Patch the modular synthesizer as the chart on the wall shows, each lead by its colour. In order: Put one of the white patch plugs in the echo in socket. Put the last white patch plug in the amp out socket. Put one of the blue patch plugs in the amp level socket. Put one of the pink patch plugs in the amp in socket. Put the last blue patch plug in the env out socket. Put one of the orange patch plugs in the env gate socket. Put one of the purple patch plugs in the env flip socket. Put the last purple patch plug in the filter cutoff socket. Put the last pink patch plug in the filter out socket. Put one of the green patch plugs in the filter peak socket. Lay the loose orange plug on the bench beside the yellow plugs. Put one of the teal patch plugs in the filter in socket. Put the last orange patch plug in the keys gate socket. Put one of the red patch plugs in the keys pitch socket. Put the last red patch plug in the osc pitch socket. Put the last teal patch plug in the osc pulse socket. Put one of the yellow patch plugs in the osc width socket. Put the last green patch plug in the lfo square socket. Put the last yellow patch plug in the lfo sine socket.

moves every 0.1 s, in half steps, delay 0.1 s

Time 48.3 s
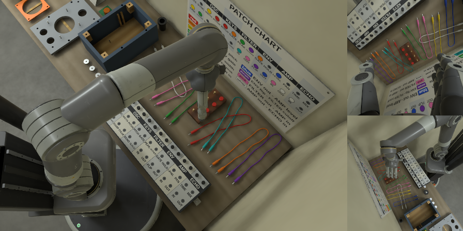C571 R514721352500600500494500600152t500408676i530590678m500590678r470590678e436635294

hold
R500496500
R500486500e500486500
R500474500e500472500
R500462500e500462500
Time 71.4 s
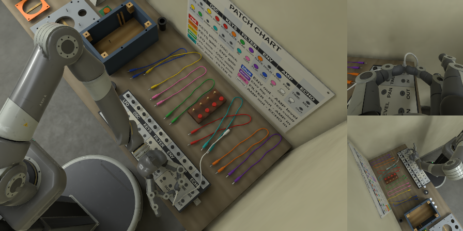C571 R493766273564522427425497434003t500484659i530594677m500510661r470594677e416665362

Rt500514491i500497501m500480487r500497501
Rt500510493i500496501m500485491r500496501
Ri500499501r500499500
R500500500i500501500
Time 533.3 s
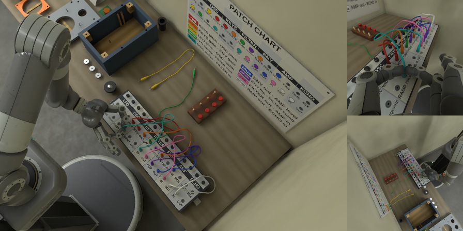C571 R443772333579552467461501408000t500487656i530595676m500509659r470595676e418642350

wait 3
Ri500499500m500474482
Rt500513492i500505497m500479486r500505498
Rt500503498i500516491m500494495r500516491
Rt500494501i500524485m500507501r500526484
Rt500493502i500520487m500509502r500522485
Rt500492502i500514489m500510502r500514489
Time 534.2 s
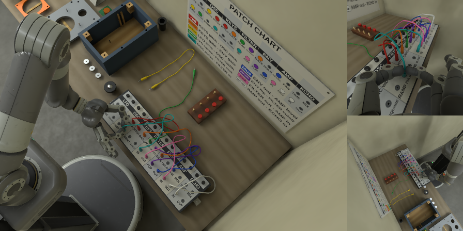C571 R443772333579552467461501408001t500486656i530605671m500510659r470605671e418642350

Rt500496501i500508494m500505501
Rr500503497
hold
R489494504m500499500
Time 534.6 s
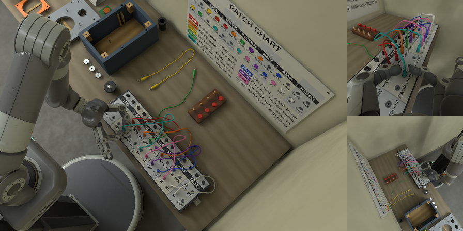C571 R443772333579552467461501408017t500479658i530624658m500519660r470624657e418642350

R475486508
R467470513
R468452517e472458483
R483430528e476438462
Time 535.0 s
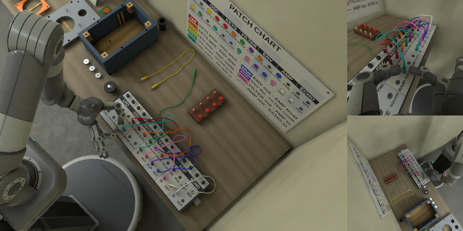C571 R439769335579552467461501408017t500479658i530624657m500518660r470624657e414639350

R500414543501500502500e479424442
R511426566499494518500e502426419
R520450587495484536500e529440406
R529466598496480545500e542460412
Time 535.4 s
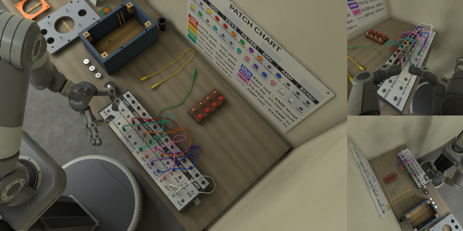C571 R437752345576556469463499407017t500479658i530624657m500518660r470624657e411623337

R531474604497478546500e548480427
R530478607498476548500e557498443
R531480610498476548500e565516457
R534484611497476551500e573538473
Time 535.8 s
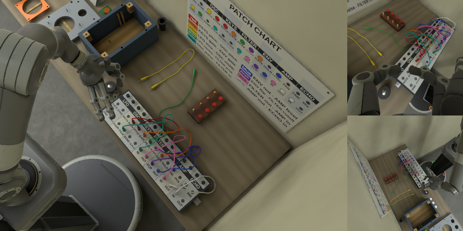C571 R442746368557579477481485403017t500479658i530624657m500518660r470624657e421618321

R534488611497476553500e580558490
R537508599498476550500e585578503
R543540580498478548500e587600513
R545568553498478548500e584616512
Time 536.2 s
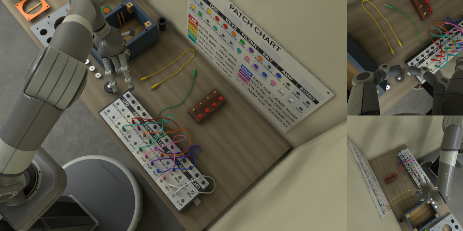C571 R448744392527594481506479403017t500479658i530624657m500518660r470624657e438630319

R543588526498478550500e581624502
R540596508498478550500e570630498
R538596502498478548500e552634507
R533590502498480544500e537634511
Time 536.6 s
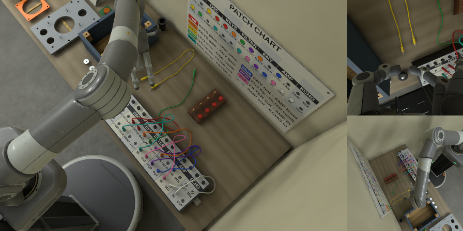C571 R456761399493598480530482406017t500479658i530624657m500518660r470624657e454657322

R526576500500484537500e525630509
R518554497499488524500e511600506
R507526497500494511500
hold
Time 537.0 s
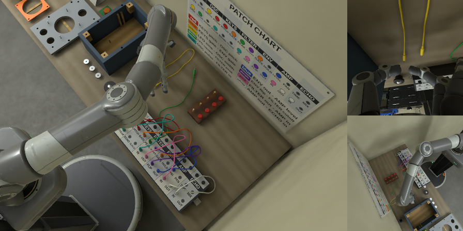C571 R462777399469592475546492412017t500479658i530624657m500518660r470624657e460684325

hold
R502500499
R499508498
R494524496e506526493
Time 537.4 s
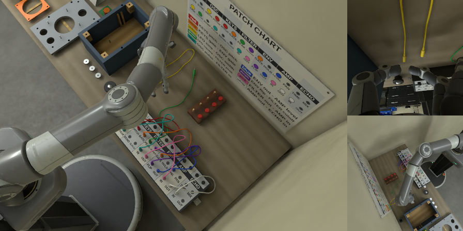C571 R462778399469592475547492412017t500479658i530624657m500518660r470624657e460685325

R489536494
R488544492499500498500e507534491
R491540493
R494530496
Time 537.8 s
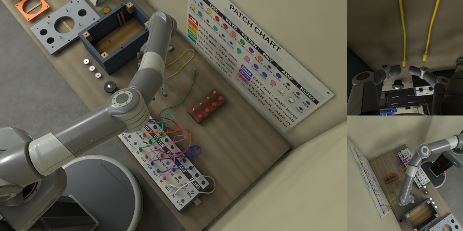C571 R460785398469592475547492412017t500479658i530624657m500518660r470624657e461691323

R497520499
R497516499
R499510498
hold
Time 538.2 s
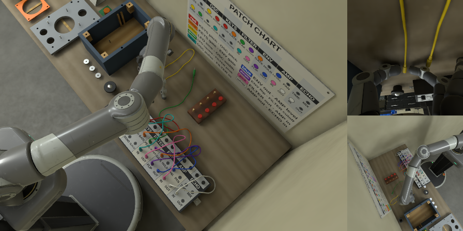C571 R459790397469592475547492412016t500479657i530624657m500518660r470624657e461695323

Rt500500501
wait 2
Rt500504501m500495500
hold
Rt500504501m500495500
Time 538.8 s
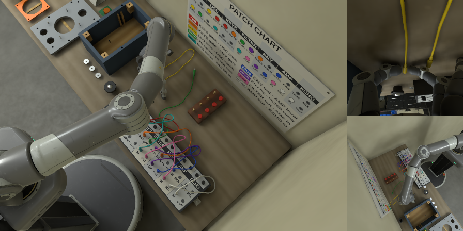C571 R459790397469592476547492412012t500481657i530624657m500516660r470624657e461695323

Rt500503501m500495500
Rt500503501m500495500
Rt500503501m500500499
Rt500500499m500497498r500500501
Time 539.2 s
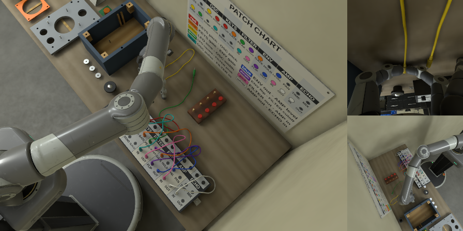C571 R459790397469592475547492412004t500484658i530624657m500512661r470624657e461695323

Rt500501499i500496503m500494497r500498502
Ri500494505r500495504
R500498500t500502499i500494505r500493506
R500494500i500495504m500494497r500494505
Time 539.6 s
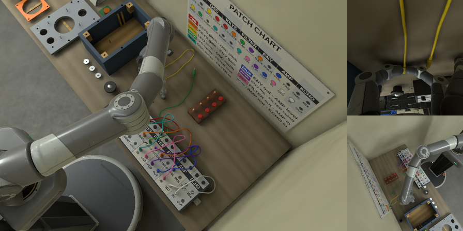C571 R459790397469592475547492412004t500484657i530620661m500511660r470621660e461695323

R500488500t500504498i500494504m500493497r500494505
R500480500t500505498i500493505r500493505
R500474500t500505497i500492505m500492496r500492505
R500472500t500506497i500492505m500491495r500492505
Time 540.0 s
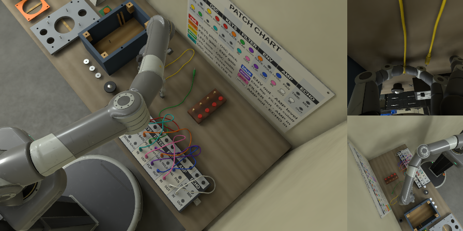C571 R459787397469592475547492412004t500484658i530613666m500511660r470613666e461693323

R500472500i500492505r500492505
R500478500i500493504r500492505
Ri500492504r500492505
R500498500i500493504r500492504
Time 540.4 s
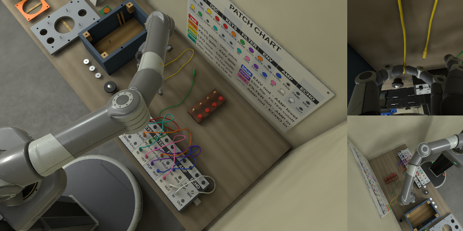C571 R459782397470592475547492412003t500484658i530603672m500511660r470603672e461689322

Ri500494503
Ri500495503r500496502
R500490500t500508495i500497501m500488493
R500468500t500509495m500486492r500498501
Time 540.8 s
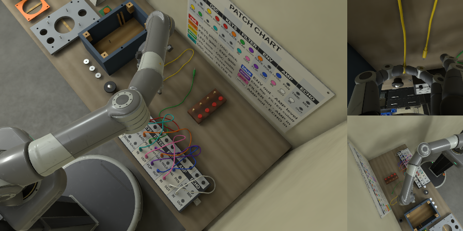C571 R459782397469592475547492412003t500484658i530596676m500511660r470597676e461689322

R499434498498494490500i500499500e501460491
R494396496494482470500t500510494m500484491e491418495
R491376493491476450500t500511493i500501500m500483489e473378509
R488378492487480436500t500512493i500502499m500482489r500502499e452364521
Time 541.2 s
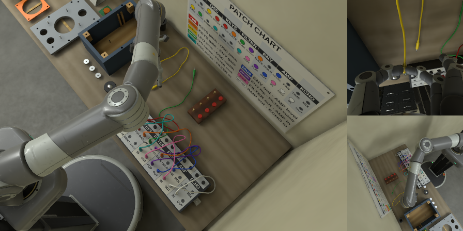C571 R459768397481594472551485415003t500484658i530595676m500511661r470595676e461678321

R487388490485484431500i500504499m500481488r500503498e434372535
R489390489489488429500t500513492i500504498m500480488r500505498e423378533
R491384488496492426500i500504498m500480487r500505498e415382523
R490378487503494426500t500514491i500503498m500479486r500504498e407386516
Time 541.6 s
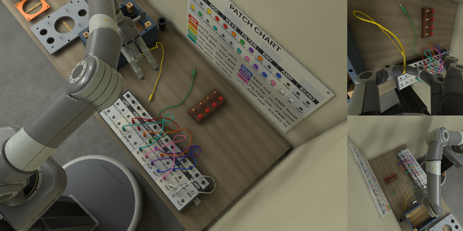C571 R458739394539586466542450424003t500484658i530599674m500510661r470599674e448650326

R491368484512498428500m500478486e405390499
R493360481524502430500e402394481
R494354479535504437500t500515490m500477484e405400461
R494348481544504444500e407408445
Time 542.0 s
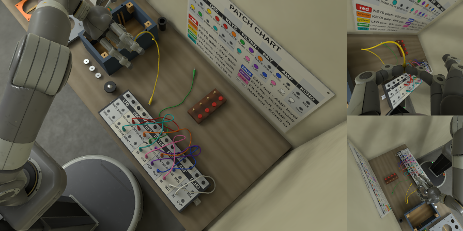C571 R457709391578558476514447417003t500484658i530601673m500510661r470602673e428625324

R498344484552504453500t500516489i500499501m500476483r500499501e412416430
R499348487558504462500e414426420
R499362492554504474500t500517489i500498501m500475482r500497501e422444428
R502382499543504483500e436462442
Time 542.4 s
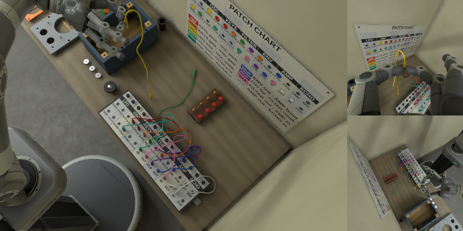C571 R457675388593536493498484401003t500484658i530601673m500510661r470601674e408606309

R507420508525506492500t500518488i500497501m500473481r500498501
R512462513507510497500
R518490519499512498500t500519487i500498501m500472479r500498501
R522500523499514498500
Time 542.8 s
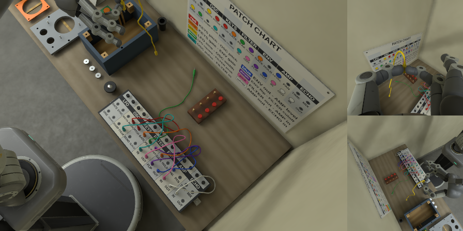C571 R458660390594532492492500400003t500484659i530598674m500510661r470599675e400601302

R523500525499516498500t500517488i500497502m500474481r500496501
R526502526500516500500t500515490i500496502m500477484r500496502
R530502527500516500500t500512492i500493503m500482488r500494503
R535500527499514498500t500510494i500496502m500485491r500496502e528534549
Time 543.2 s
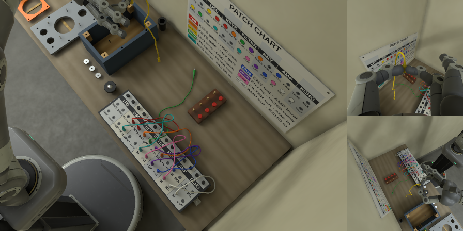C571 R464660395593532481480500402003t500484659i530594676m500510661r470594676e407607313

R533500530499514498500t500510493i500499500m500484490r500499500e526536550
R535500529502516499500t500512492i500502499m500481488r500502499e518536551
R533500530502514499500t500510494i500501500m500485491r500501499e514538551
R533500528499514498500i500501500r500501500e511540549
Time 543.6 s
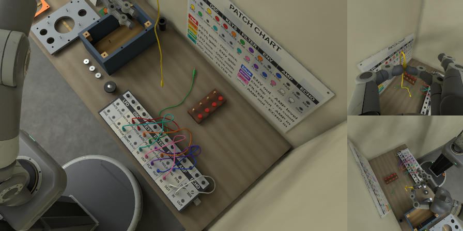C571 R472660401590532469468500405003t500484659i530592677m500510661r470592677e412615325

R531500524499514498500i500501500r500501500e509540550
R527502526499514498500
R524520523500514500500
R520542518500514500500t500510493m500485490r500501499
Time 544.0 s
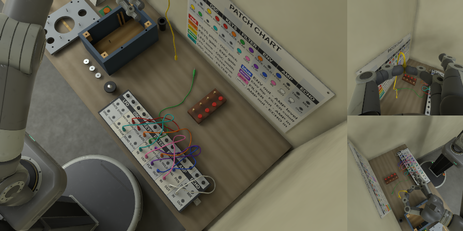C571 R478660407585532459457499410003t500484659i530594677m500510661r470594677e414624336

R509574501501514497500t500511493m500484490
R494606481501514497500t500510493m500486491e506530526
R472624451500514500500m500485490e505510507
R454632422500514500500t500512492m500482488e497488493
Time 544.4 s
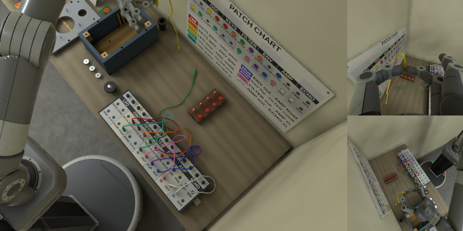C571 R478680405580531449447500415003t500484659i530594677m500510661r470594676e414633345

R439626402500512500500t500514491m500479486e491476484
R433618391501508502500t500516489m500476483e493476481
R429616386t500518487i500501499m500472480e494482485
R425624377499504503500t500519486m500471478e497492493
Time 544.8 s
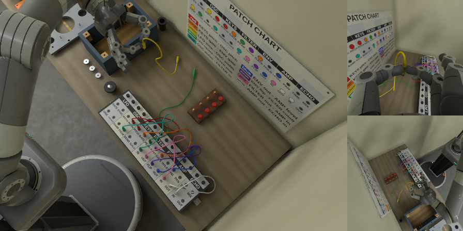C571 R467704386578531445442501419003t500484659i530594677m500510661r470594676e413629342

R420636368e501508508
R424640380e506530526
R437638400e513554542
R458624433e517568547
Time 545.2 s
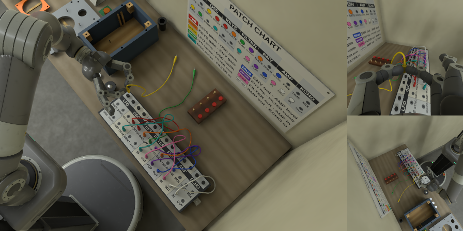C571 R449737356577530444441500419003t500484659i530595676m500510661r470594676e413631344

R477608464e518574545
R490592485e517570536
R496576495e516562528
R500552500
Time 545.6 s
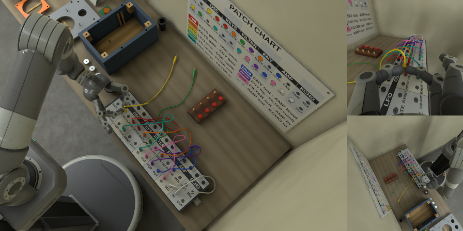C571 R444760349577530443440500420003t500484659i530595676m500510661r470595676e416648355

R500528500
R500512500t500518487i500499501m500473480
Rt500515490i500496502m500477485r500497502
Rt500512492i500494503m500482489r500494503
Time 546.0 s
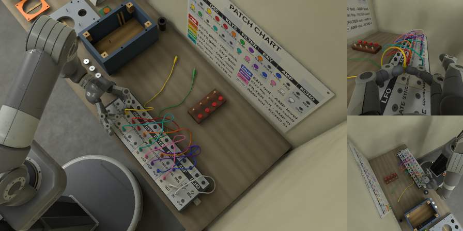C571 R444766349576531443440500420003t500484659i530595676m500510661r470594676e417655358

Rt500510493i500496501m500486491r500496502
Ri500500499r500500499
R500500500i500503499r500503499
R497512503499500496500
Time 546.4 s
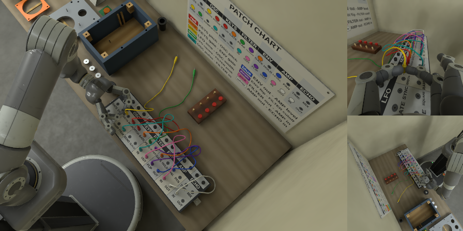C571 R444766349576531443440500420003t500484658i530590677m500510661r470591678e417654357

R495522504497500493500
R499522503
R502518499i500501499r500501499
R503514497
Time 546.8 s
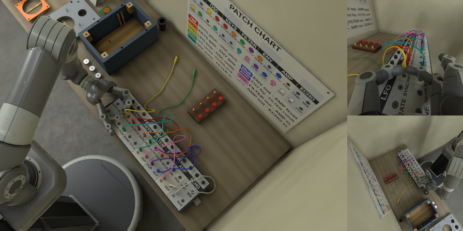C571 R444770350577528443440500420003t500484658i530593677m500510661r470594677e415659361

R504512499t500512492m500483489e509512501
R503508501t500513491m500480487e508510499
R502506499t500515490m500477485
Rt500517488m500475482
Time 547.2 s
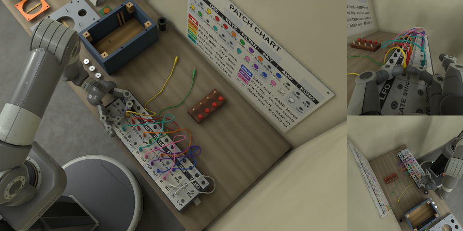C571 R444772349577528443440500420003t500484658i530594676m500511661r470596675e416662361

R503504501503502501500t500518487m500472480
R502506499503502503500t500519486m500471478
R500508500503500503500
R501508502503500503500
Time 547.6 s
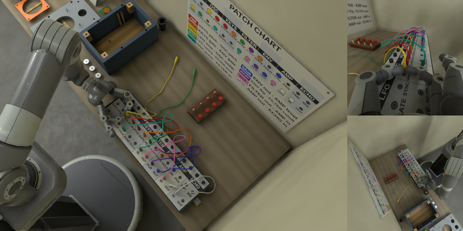C571 R444773349576530443440500420003t500484658i530594676m500510661r470596675e417661360

R501506502505500502500
R500508500
R500508500503500501500
R501508502
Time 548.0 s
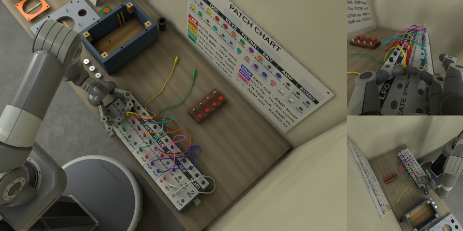C571 R444773349576532444440500420003t500484658i530594676m500511661r470597675e418661359

hold
hold
hold
R501500502500500500500
hold
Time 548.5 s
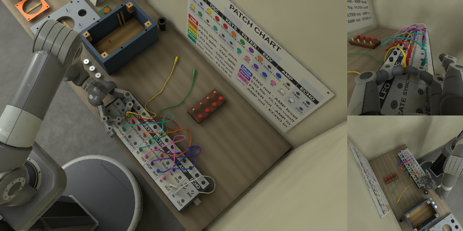C571 R444774349576533444441500420003t500484658i530594676m500511661r470597675e419660359

hold
hold
R500500500500500500500
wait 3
Rt500514491m500479486r500498501
Rt500504498m500493497r500499500
Rt500499500m500501500r500499500
Rt500497500m500502500r500501500
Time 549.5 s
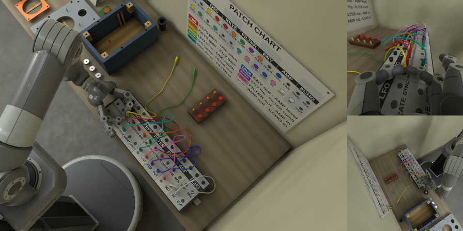C571 R444774349576533444441499419003t500484659i530594676m500510661r470597675e418660359

Rt500496500m500504500r500501500
Rt500495500i500502499m500506500r500502500
Rt500498499i500514493m500505499r500511494
Rt500500499i500517491r500520487
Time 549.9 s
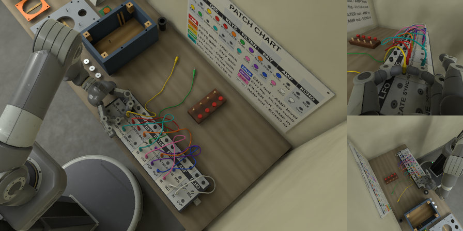C571 R444774349576533444441499419012t500480659i530596675m500515661r470600674e418660359

Ri500520488r500520486
Rt500501500i500517488r500514490
R502498499501500502500i500512491r500508494
R503494497506502504500i500507494r500504497
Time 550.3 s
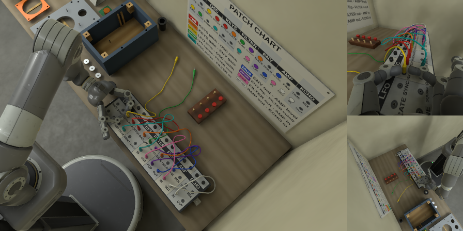C571 R444774349576533444441499420013t500481658i530617663m500517660r470620660e418660359

R507488495511502506500
R509484494513502510500i500502498r500501499
R508482493511500511500
R505488496
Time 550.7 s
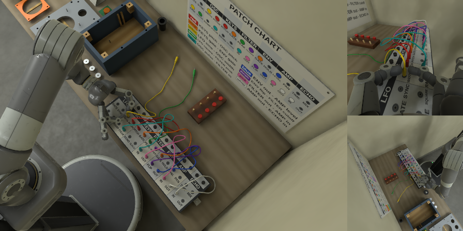C571 R446771348573542446440502420013t500481658i530624657m500517660r470624657e422654354

R502496499501500502500
hold
hold
Rt500505500m500495500
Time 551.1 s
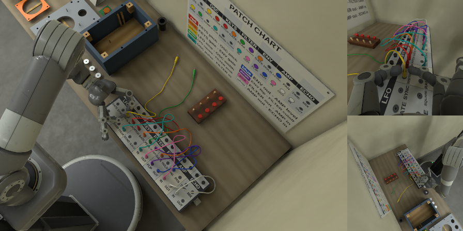C571 R446770348572544447440502420013t500481658i530624657m500517660r470625657e424651351

hold
Rt500505500m500495500
Rt500504500m500494500
Rt500499500m500494500
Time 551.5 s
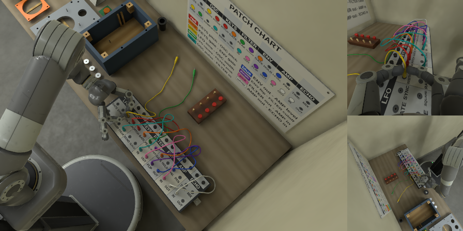C571 R446770348572544447440502420004t500486658i530624657m500512661r470625657e424651351

Rt500503498i500499501m500492496r500498502
Rt500512493i500494505m500482488r500494505
Rt500519488i500493506m500473479r500493506
Ri500492506m500473479r500492506
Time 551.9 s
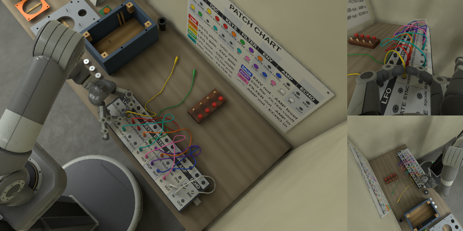C571 R446770348572544447440502420000t500487657i530621660m500509660r470621660e424651351

R500506500t500517489i500492506r500492506
R500510500i500492506r500492506
R499514498i500492505r500492505e509514501
R499518498i500492505r500492505
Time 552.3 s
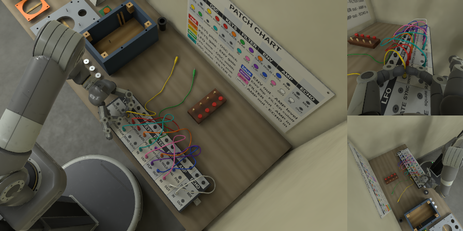C571 R446770348572544447440502420000t500488657i530612667m500510659r470612667e424651352

R501520497i500492505r500492505
R500518500i500492505r500492505
R499520498i500492504m500472481r500492504
R499522498i500493503r500495502
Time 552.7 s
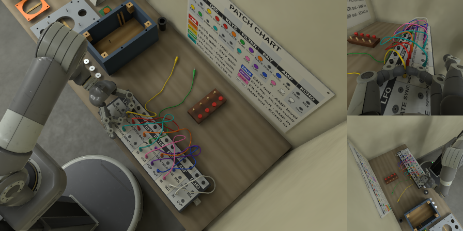C571 R446772348573544447440502420000t500488656i530602673m500510659r470602673e425653352

Ri500495502r500496501
Ri500497502r500496502
R499512498
R499506498500502500500
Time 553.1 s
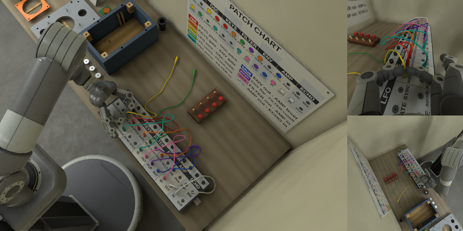C571 R446772348572544447440502420000t500487656i530596676m500509659r470598675e425653352

R499506498
hold
hold
R500500500500500500500
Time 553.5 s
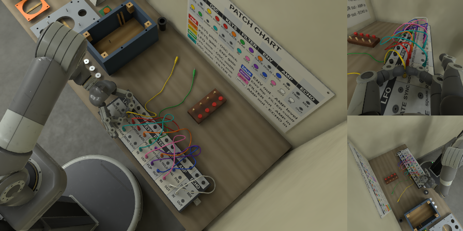C571 R446772348572544447440502420000t500487657i530595677m500509659r470598675e425653351

hold
hold
hold
R500500500
hold
